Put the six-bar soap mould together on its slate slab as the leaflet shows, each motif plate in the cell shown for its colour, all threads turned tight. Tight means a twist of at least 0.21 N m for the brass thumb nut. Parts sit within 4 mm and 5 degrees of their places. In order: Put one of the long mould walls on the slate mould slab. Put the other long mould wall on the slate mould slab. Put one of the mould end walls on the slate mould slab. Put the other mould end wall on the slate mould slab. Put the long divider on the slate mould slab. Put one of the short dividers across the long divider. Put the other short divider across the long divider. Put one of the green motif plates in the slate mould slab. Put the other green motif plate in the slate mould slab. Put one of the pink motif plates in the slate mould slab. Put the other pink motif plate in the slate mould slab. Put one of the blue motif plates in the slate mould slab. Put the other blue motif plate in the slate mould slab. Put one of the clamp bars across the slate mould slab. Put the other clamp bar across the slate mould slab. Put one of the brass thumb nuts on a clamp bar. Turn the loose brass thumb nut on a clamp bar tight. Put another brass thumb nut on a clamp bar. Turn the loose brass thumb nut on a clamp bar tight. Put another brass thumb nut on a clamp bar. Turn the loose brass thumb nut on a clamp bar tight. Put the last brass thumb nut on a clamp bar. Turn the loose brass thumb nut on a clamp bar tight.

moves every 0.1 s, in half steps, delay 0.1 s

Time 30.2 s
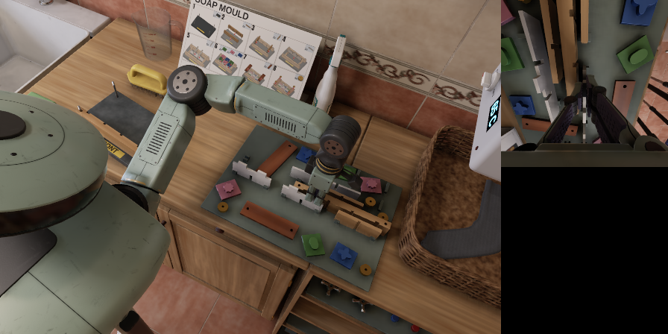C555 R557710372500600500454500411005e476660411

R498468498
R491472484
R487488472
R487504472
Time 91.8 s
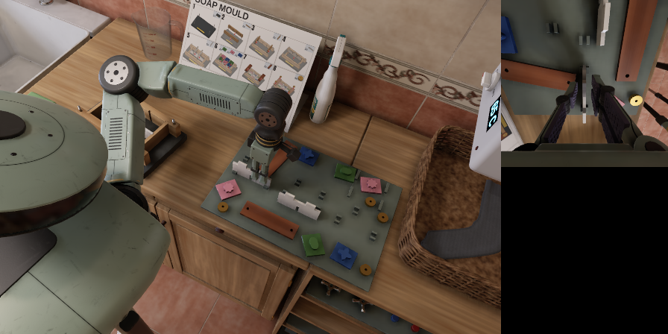C555 R523711390500600500454500411024e437659416

R500518500
R500510500
hold
R500502500
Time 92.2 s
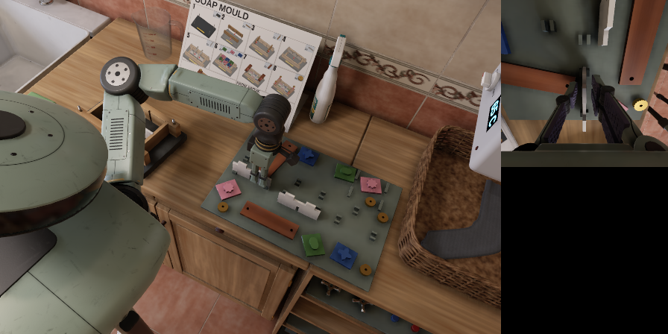C555 R523715390500600500454500411024e437661417

R500500500500500500476
hold
hold
hold
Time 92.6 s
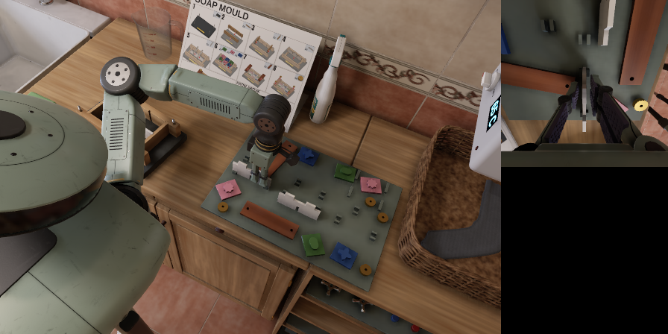C555 R523715390500600500454500411016e437661417

hold
hold
hold
hold
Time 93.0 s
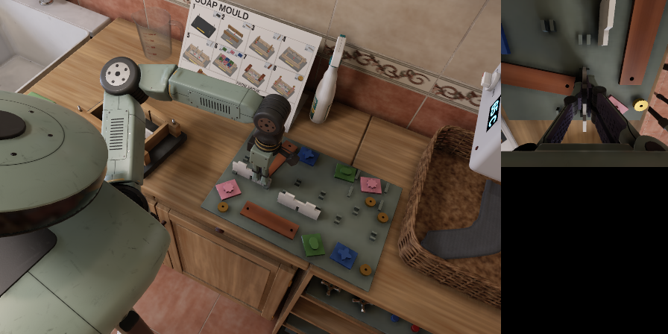C555 R523715390500600500454500411005e437661417

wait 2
R500482500
R500460500
R500436500
R494420504500498500500
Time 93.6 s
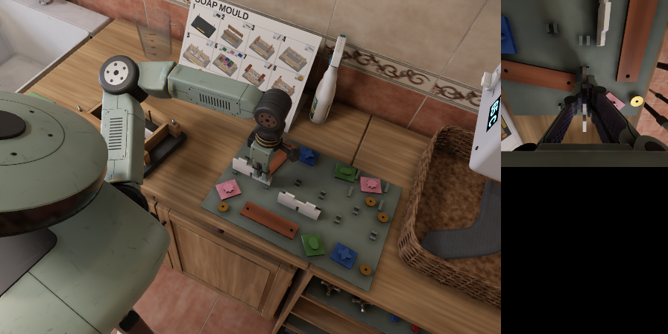C555 R523709390500600500454500411005e437660417

R463424519500486500500
R429438536500472500500
R408460551500462500500
R396478557500458502500
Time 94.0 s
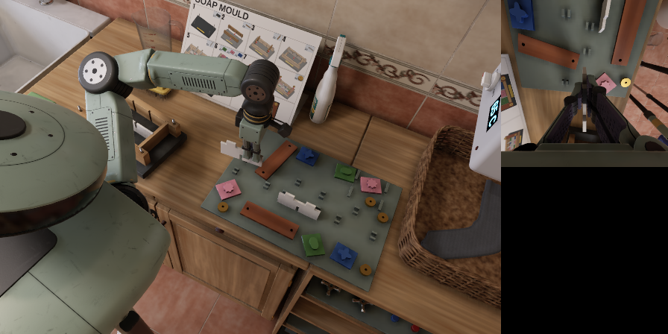C555 R512694395501600500467501406005e428654413

R390488560498454502500
R390488558498454502500
R390490560500454502500
R392492558500454502500
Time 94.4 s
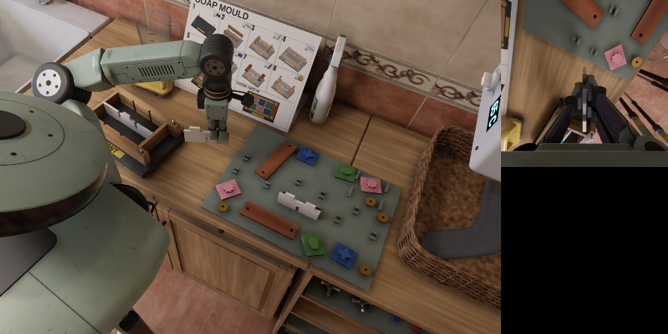C555 R489691408501600500500500400005e405656405

R392494558500454502500
R390496560500454502500
R392498558500456502500
R394500559502454502500e448502444
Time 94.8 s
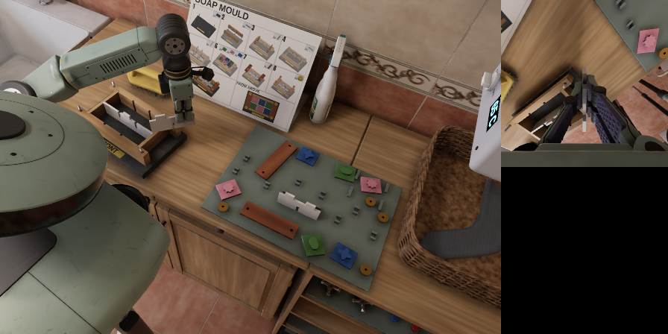C555 R465689421501600499534499406005e387659393

R392500560502454502500e456478431
R390500558500454502500e464476435
R390500558500454502500
R392502560500456502500
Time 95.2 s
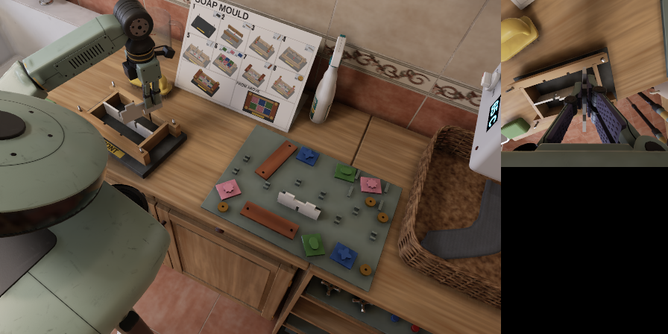C555 R442689433501600500564499423005e377657380

R406514553502462502500
R427526540502470502500
R455534525502482502500
R482534511
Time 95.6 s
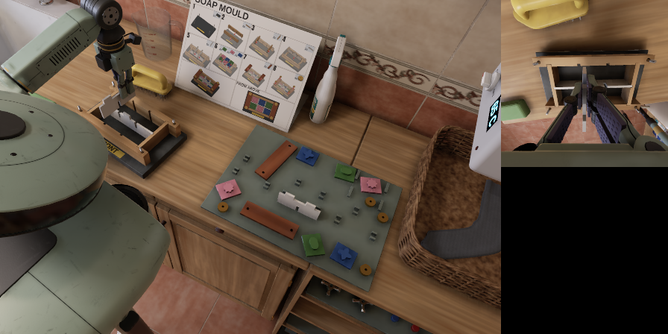C555 R423693443500600500582500442005e372659375

R496524502
R500514500
R500508500
hold
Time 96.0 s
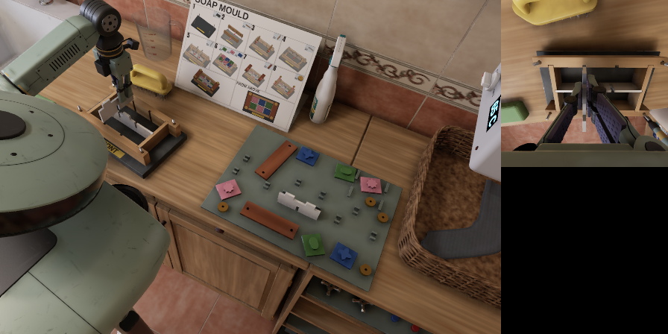C555 R422698444500600500582500442005e371662374

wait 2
R502502500
R502508500
R500512500
R500512500
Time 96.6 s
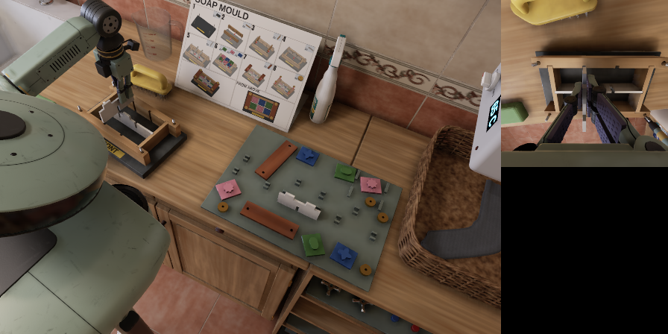C555 R422699444500600500582500442005e371663374

R500510500
R500510500
R500512500
R500512500
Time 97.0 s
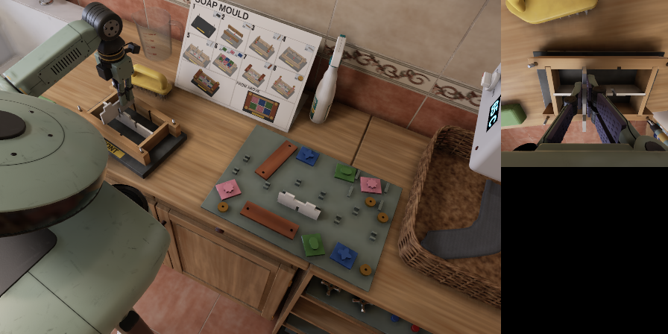C555 R422701444500600500582500442005e370664374

R500512500
R500510500
R500510500
R500512500
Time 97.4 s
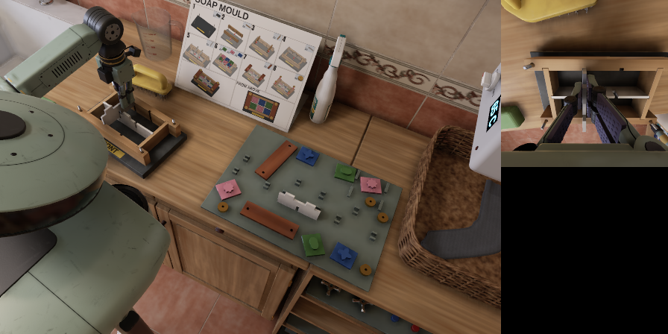C555 R422704444500600500582500442005e370665374

R500512500
R500510500
R500510500
R500512500
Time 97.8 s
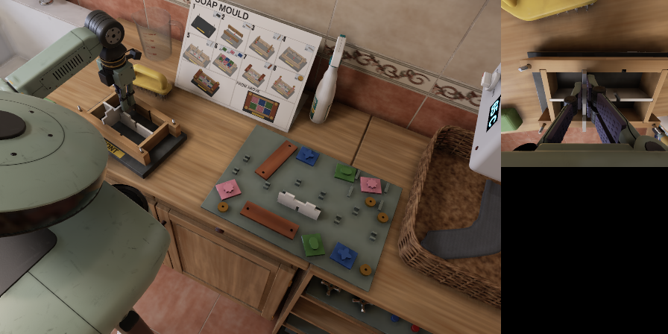C555 R422706444500600500582500442005e369666374

R500512500
R500510500
R500510500
R500512500
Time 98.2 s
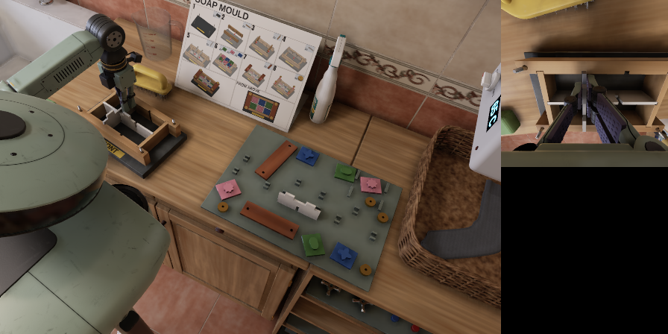C555 R422709444500600500582500442005e369667374

R500512500
R500510500
R500508500
hold
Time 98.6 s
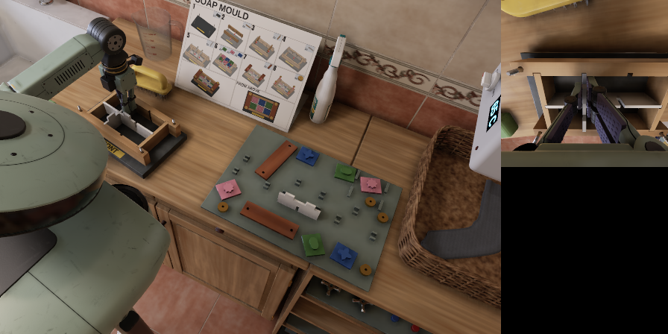C555 R422711444500600500582500442005e368668374

R500506500
hold
R500500500
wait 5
R500500500500500500510
R500500500500500500508
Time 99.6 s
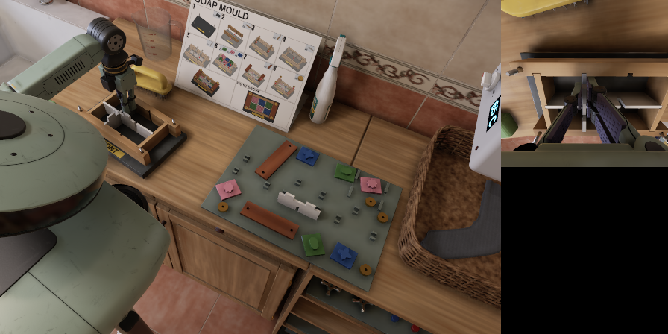C555 R422711444500600500582500442005e368668374

hold
hold
hold
hold
R500480500
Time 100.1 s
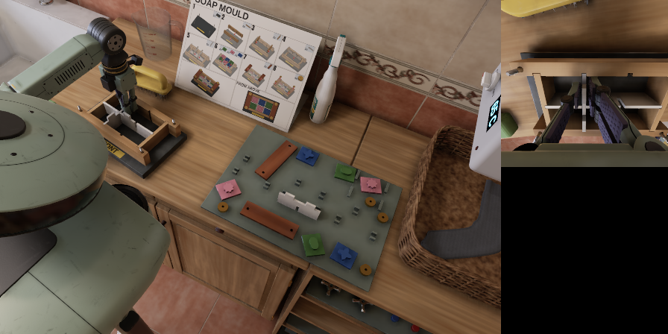C555 R422711444500600500582500442014e368668374

R504458498500500500510
R520440487500504500500
R539436477500510500500
R569454460500522500500
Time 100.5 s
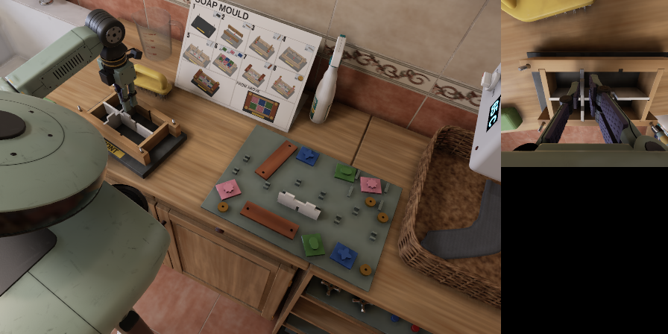C555 R424703443500600500581500442019e370664374

R604474441498534498500
R612488434500538500500
R604498439500538500500
R604500439498536498500
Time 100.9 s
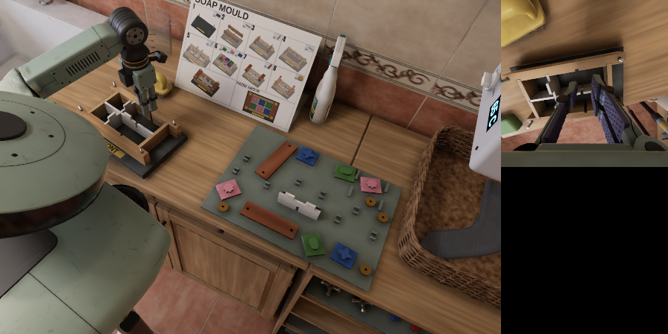C555 R443696432499600501567501426024e374660378

R608500436498536498500
R610502434498538498500
R604504439498538498500
R606504437500538498500
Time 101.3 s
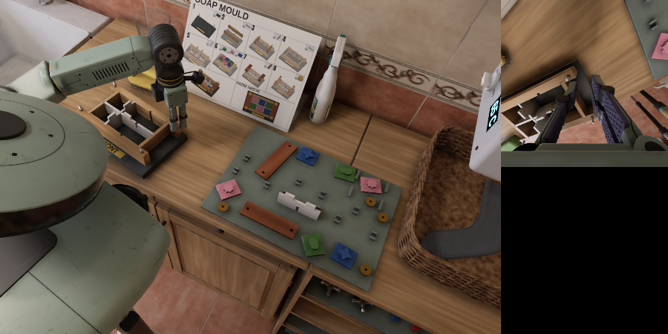C555 R465696419499600500544501410024e383657388

R606504437500538500500
R606506437500538500500e586490561
R604506439498536498500e596514571
R608506436498538498500
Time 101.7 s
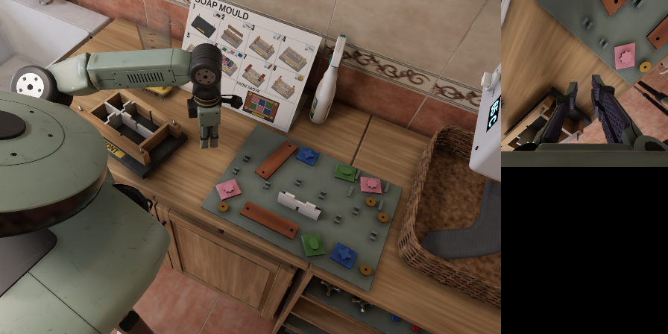C555 R488697405499600501517501401024e400653400

R608506438498538498500
R608506436500538498500e624510546
R604506439500536498500e629522542
R608506436500538498500e631510526
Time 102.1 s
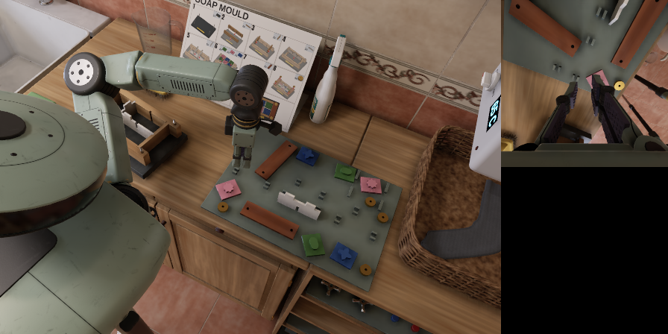C555 R511698391499600500489500401024e425654412

R606506439500536498500
R594506443500532498500
R577506455500528498500
R553512470500518498500
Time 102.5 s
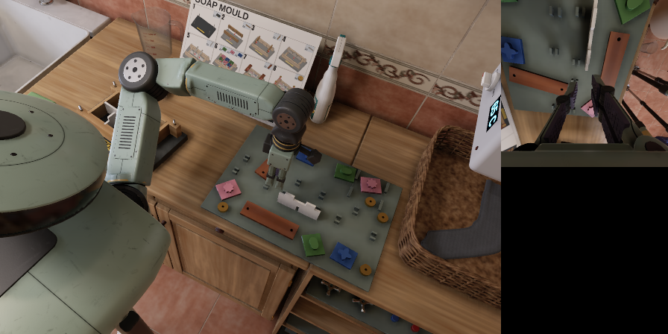C555 R533700378499600500463500407024e452654414

R531518483500510498500
R514518494
R504512500
R500506502
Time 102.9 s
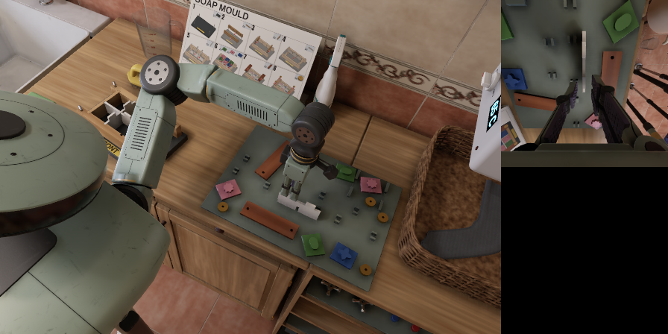C555 R541703373500600500454500411024e462655413

hold
R500502500
hold
hold
